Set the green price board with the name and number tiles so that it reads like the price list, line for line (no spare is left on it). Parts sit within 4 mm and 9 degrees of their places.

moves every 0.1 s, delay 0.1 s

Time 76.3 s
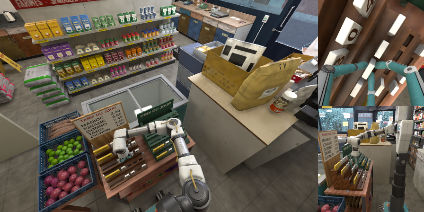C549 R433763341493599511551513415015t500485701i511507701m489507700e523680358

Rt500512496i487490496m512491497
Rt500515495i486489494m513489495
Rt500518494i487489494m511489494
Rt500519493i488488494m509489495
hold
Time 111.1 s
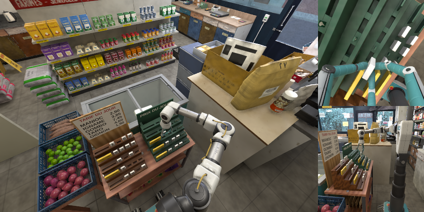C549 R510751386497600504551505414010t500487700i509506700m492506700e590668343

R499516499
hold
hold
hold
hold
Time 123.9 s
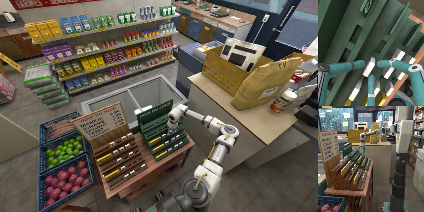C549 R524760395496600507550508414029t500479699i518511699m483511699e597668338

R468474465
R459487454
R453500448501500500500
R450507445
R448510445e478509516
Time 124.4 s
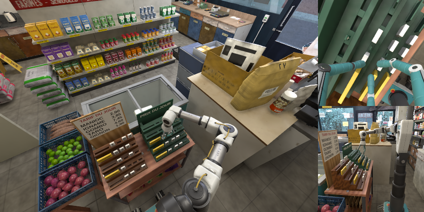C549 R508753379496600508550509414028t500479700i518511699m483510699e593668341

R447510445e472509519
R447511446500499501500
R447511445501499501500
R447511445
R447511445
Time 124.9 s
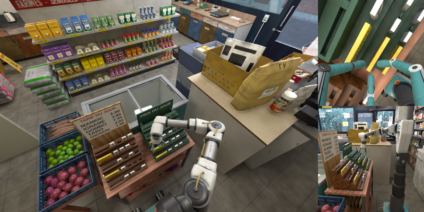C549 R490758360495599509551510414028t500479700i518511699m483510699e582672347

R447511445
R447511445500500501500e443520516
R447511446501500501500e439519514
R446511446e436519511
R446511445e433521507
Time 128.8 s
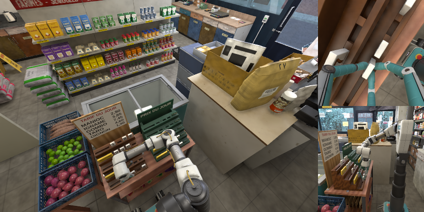C549 R437785311493599511551513415010t500487700i508506701m492506701e516700350

R500492499
R500483499
R501468497
R504455494
R510444489
R517438487e504471512
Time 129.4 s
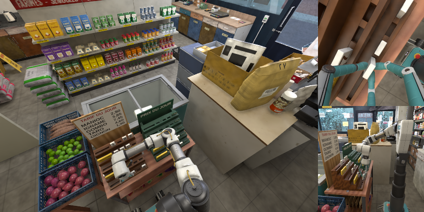C549 R438775310493599511550513415010t500487700i508506701m492506701e516695352

R522435495499500499500
R527436508
R535447523
R543460534
R550472542499499499500
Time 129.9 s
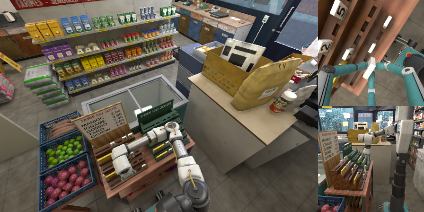C549 R446754312493599510550513415010t500487700i508506701m492506701e522686357

R553480546
R554484548
R554486548500500499500
R554486548
R554486549499500499500
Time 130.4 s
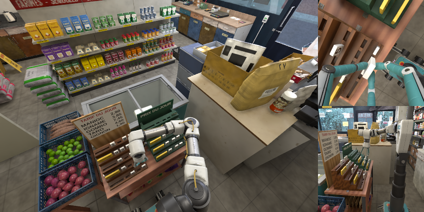C549 R466745329493599509551511415010t500487700i508506701m492506701e552678358

R554487549e574480477
R554487549499500499500e569479474
R554487549
R554486548500500499500
R554486548
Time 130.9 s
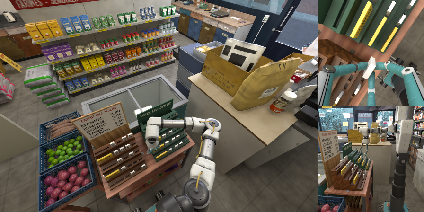C549 R487740349494600508551510415010t500487700i508506701m492506701e579670350

R554486548500500499500
R554486549
R554487549
R554487549500500499500
R554487549
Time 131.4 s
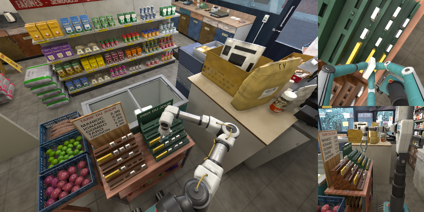C549 R508736369495600507551509415010t500487700i508506701m492506701e597665339

R554488548
R554492548500501499500
R549508544
R541526539
R525541534500500499500
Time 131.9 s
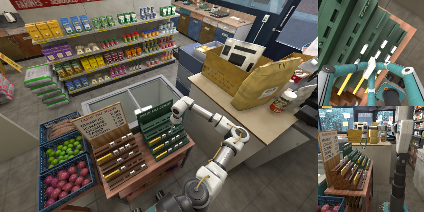C549 R529733389496600506551508414010t500487700i508506701m492506701e604662332

R511547531
R500546524e486512513
R496542516e487509512
R497535508
R499527503
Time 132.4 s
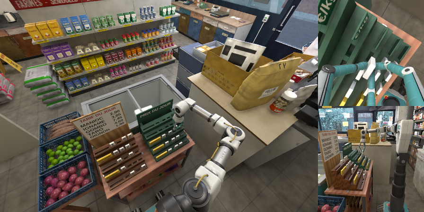C549 R535750401496600505551506414010t500487700i508506701m492506701e601666334

R499516500
R499508499
hold
hold
hold
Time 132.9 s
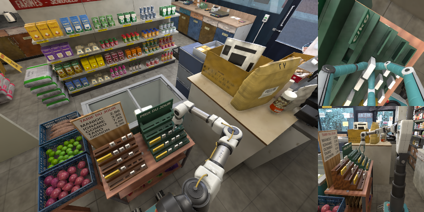C549 R534757402497600506551507414010t500487700i508506701m492506701e599667336

hold
hold
R500498497
R500497497499500500500
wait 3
R499501499499500499500
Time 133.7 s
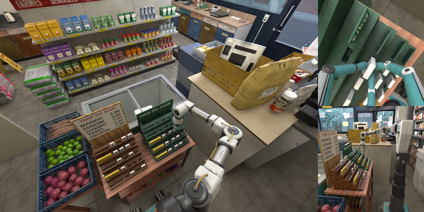C549 R535757401496600505551506414010t500487700i508506701m492506701e599667336

R498504499498499499500
R498506499
R499505499499500499500
R500504498
R500504498
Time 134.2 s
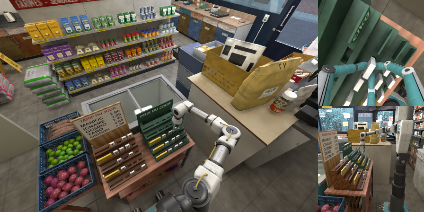C549 R534759401497600503552504415010t500487700i508506701m492506701e598668337

R500505498
R500506499
R499507499
R499507499
hold
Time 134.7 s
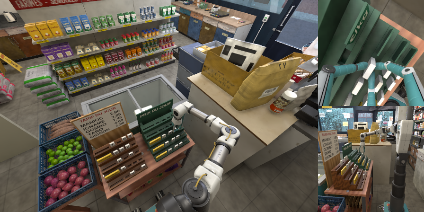C549 R534762402498600503551504414010t500487700i508506701m492506701e597669337

hold
hold
R500499498
hold
hold
hold
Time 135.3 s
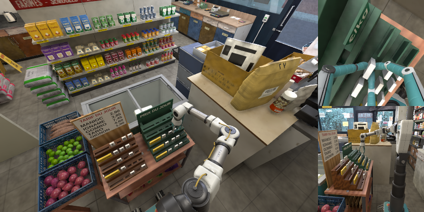C549 R534763402498600503551504414010t500487700i508506701m492506701e597669337

Rt500502500i499498499m501499499
Rt500501500i500499500m500499500
Rt500500499i501500500m499500500
Rt500500499i501500500
Rt500499500i501501500m499500500
Rt500498500i502501500m498501500
Rt500495500i506503500m494503500
R499497498t500492500i509504499m491504499
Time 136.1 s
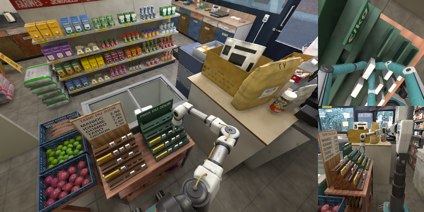C549 R535763402498600503551504414015t500484700i510508701m490507701e597669337

R499488498t500496500i506502499m494502499
R498477498
R491465493i500499499
R481459486t500502499
R467463476t500502500
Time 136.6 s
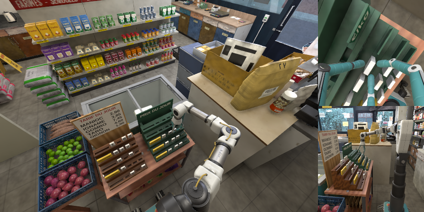C549 R534758401498600504551504414030t500478700i518511700m482510700e598668337

R453472469501500500500t500501500
R443482465
R437488465
R435491466501500501500
R434492466e467505522
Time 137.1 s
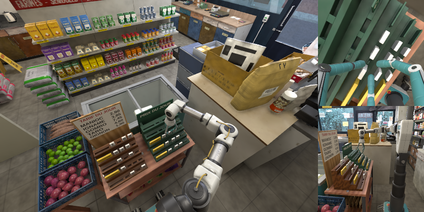C549 R514747389498600505551505414028t500479700i517510699m482510700e591668342

R434493466
R434493467501500501500
R433493467
R433493467501500501500
R433493466
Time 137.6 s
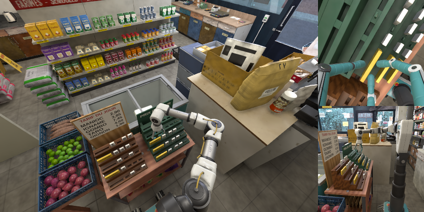C549 R490745378497600506551507414028t500479700i517510699m482510700e578670350

R434493466501500501500
R434493466501500501500e444502517
R434493467502500501500e442503514
R434493467e440500512
R434493467502500501500e437503508
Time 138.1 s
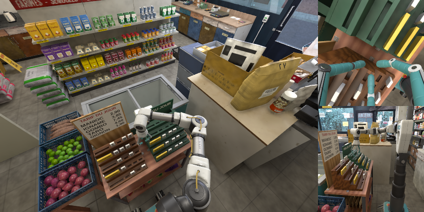C549 R462743364496600507551509415028t500479700i517510699m482510700e551673359

R434493466e437502505
R434492467
R434493466501500501500
R433493467
R433493466501500502500
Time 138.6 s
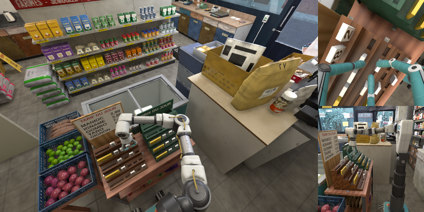C549 R439741353495600509551510415028t500479700i517510699m482510700e530673360

R433493467
R434494468502500501500
R434496470502500501500
R438503473
R444512476
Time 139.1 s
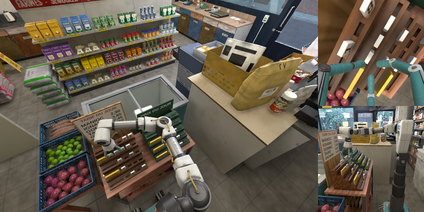C549 R413739341494599510551512415028t500479700i517510699m482510700e503672354

R460524482501500501500
R475532488
R488532493
R496527496
R499518498
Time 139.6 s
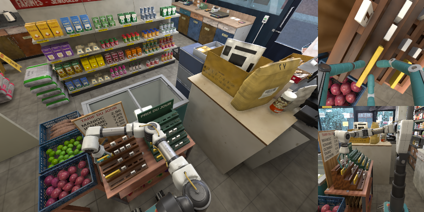C549 R398748335494599511551512415028t500479700i517510699m482510700e490676347

R500510498
hold
hold
hold
hold
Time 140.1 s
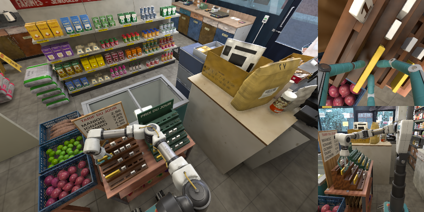C549 R398752335493599511551513415028t500479700i517510699m482510700e489678347

hold
Rt500510500i490494500m510494500
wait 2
Rt500507499i493495499m507495498
Rt500510497i490493497m510493496
Rt500513496i487491496m513491495
Rt500515495i486489495m515489494
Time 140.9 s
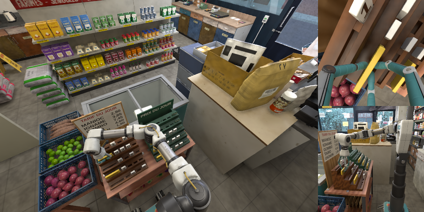C549 R398752335493599511551513415012t500486701i509507701m490507700e489678347

Rt500517494i486488494m515487493
Rt500519493i487487493
hold
hold
hold
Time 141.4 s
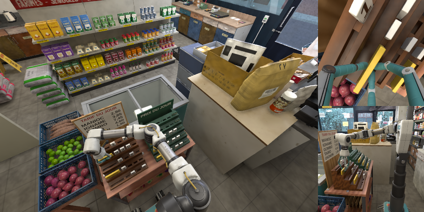C549 R398752335493599511551513415009t500487700i508506700m493506700e489678347

hold
hold
R500500499
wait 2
R500492499
R500482499
R500467499
R502454498
R508443498
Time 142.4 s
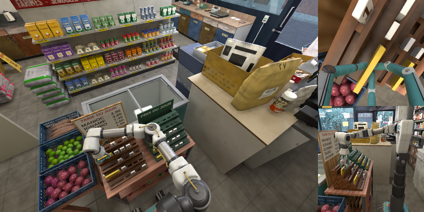C549 R398748335493599511551513415009t500487700i508506700m493506700e489676347

R515437500499500500500
R528440509499500499500
R539449518
R550468527499500499500
R557485532
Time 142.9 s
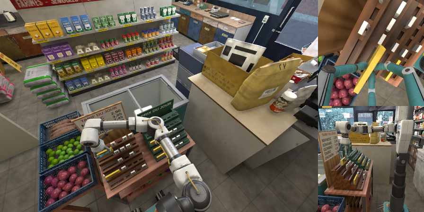C549 R407725339493599510551512415009t500487700i508506700m493506700e500664354

R561498535498500499500
R563503536
R563505536498500498500
R563506536
R563506536
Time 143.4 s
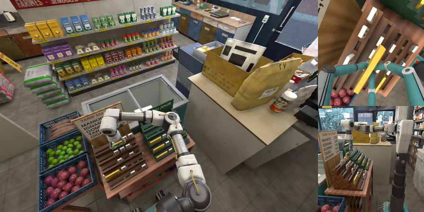C549 R428724351494599509551511415009t500487700i508506700m493506700e519665359

R563506536499500499500
R563506536499500499500
R563506536499500498500
R563506536499500498500
R563506536499500498500
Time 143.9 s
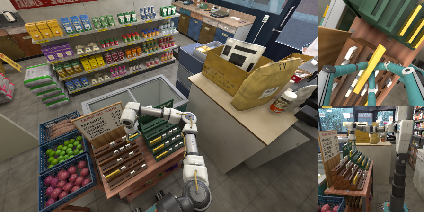C549 R453727366495600507551508414009t500487700i508506700m493506700e544667360

R563507535499500499500
R561510535499500499500
R553518533
R542527530
R528534522500500499500
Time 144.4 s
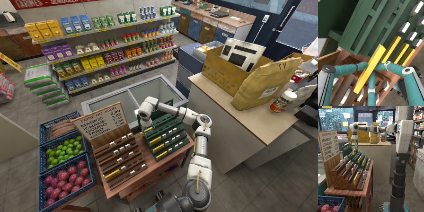C549 R477731381496600505551506414009t500487700i508506700m493506700e565668356

R516537514
R507532507
R502526502
R500516500
R500509498
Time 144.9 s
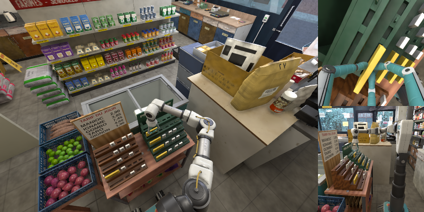C549 R484744387497600505551505414009t500487700i508506700m493506700e570672353

hold
hold
hold
hold
R499501498501500501500
R499504498502500501500
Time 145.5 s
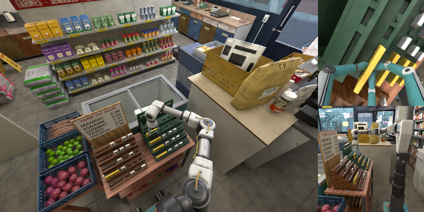C549 R484747387497600505551506414009t500487700i508506700m493506700e570673353

R500505498
R500505498
R500504499
R500504499
R500505499
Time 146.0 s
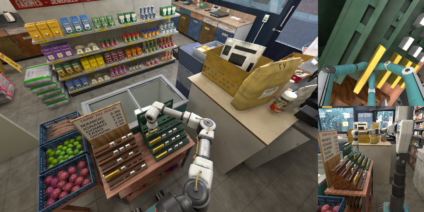C549 R484749387496600506551507414009t500487700i508506700m493506700e571674353

R500506498
R499507498
R499507498
R499505498
hold
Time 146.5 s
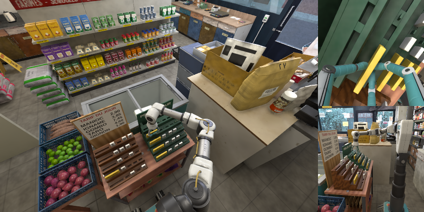C549 R484752387496600506551507414009t500487700i508506700m493506700e570675353

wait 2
Rt500501500i500499500m500499500
Rt500501500i500500501m500500501
Rt500499500i501500500m499500500
Rt500499499i501500499m499500499
Rt500498499i501500499m498500499
Rt500498500i502501500m497501500
Rt500493500i509504500m491504500
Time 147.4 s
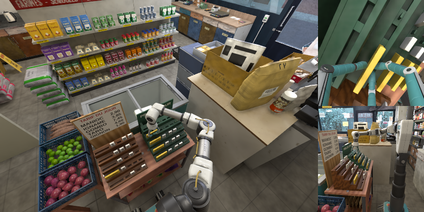C549 R484753387496600506551508414015t500484700i510508700m491508700e570675353

R500497499t500494500m492503500
R500488499t500498499i506502499
R499476498
R495463493t500501500e501485502
R491457485i500499500
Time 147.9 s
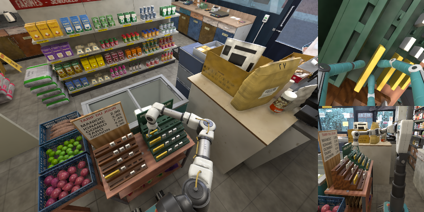C549 R484750387496600507551508414029t500479699i518511700m482511700e571675353

R489471468501500500500
R488493450
R489515439501500501500
R488527435501500501500
R488532434501500501500
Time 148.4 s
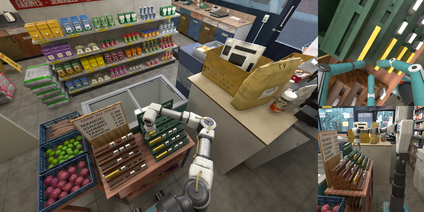C549 R480743375496600508551509415029t500479700i518510700m482511700e570672353

R486534434501500501500
R487535433501500501500
R487535433501500501500
R486535435e481523501
R484538437501500501500e477524502
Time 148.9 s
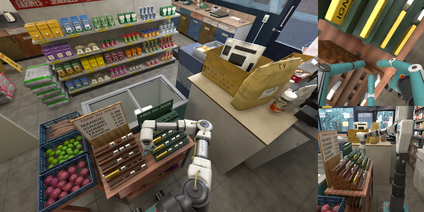C549 R475756349495599510551511415029t500479700i518510700m482511700e567680353

R482542448
R481547461501500501500
R485548475
R489545486
R494538493
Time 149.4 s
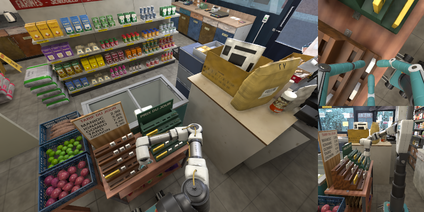C549 R469773331494599511551513415029t500479700i518510700m482511700e556691354

R497530496
R499520498
hold
hold
hold
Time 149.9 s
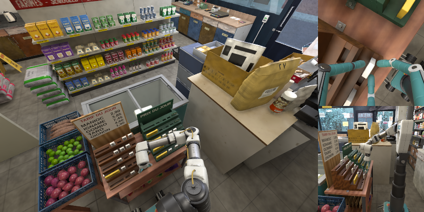C549 R468785330493599511551513415029t500479700i518510700m482511700e554697352

hold
R500499499
Rt500510500i490495500m510494500
hold
Ri492495500
Rt500506499i492495499m507495498
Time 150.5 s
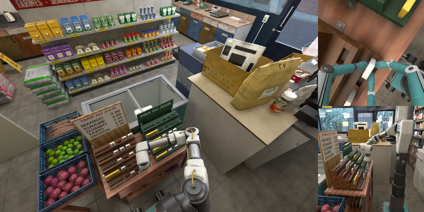C549 R468785330493599511551513415016t500486700i512508700m488508701e554697352

Rt500510498i490492498m510492497
Rt500513497i487490496m513490495
Rt500515495i486489494m514488493
Rt500518493i487488493m514487493
Ri489488494m513487493
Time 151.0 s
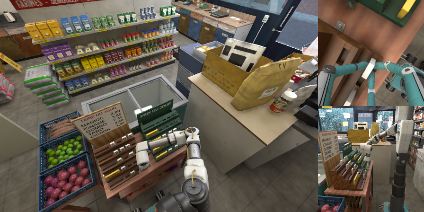C549 R468785330493599511551513415010t500486701i508506701m492506700e554697352

hold
hold
R500491499
R500482499
R501468500
